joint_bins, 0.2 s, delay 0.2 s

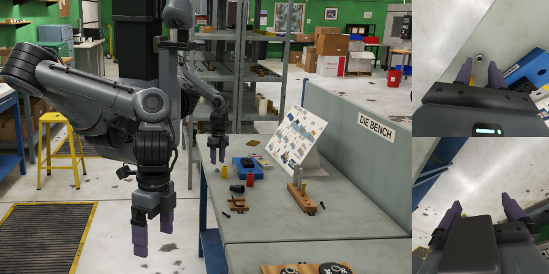R joints 2 127 -6 115 -70 32 118, 353 -497 262, 0 0 -100, 0 -100 0, 94. L joints 64 137 -99 136 -57 -5 56, 73 529 56, 0 0 -100, 50 87 0, 38. Torso joints 409. Base. Camera 764 -1159 730, -39 87 -29, 91 42 3

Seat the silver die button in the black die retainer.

128 128 128 128 128 128 128 255 129 122 117 123 136 122 126 103 128 128 128 128
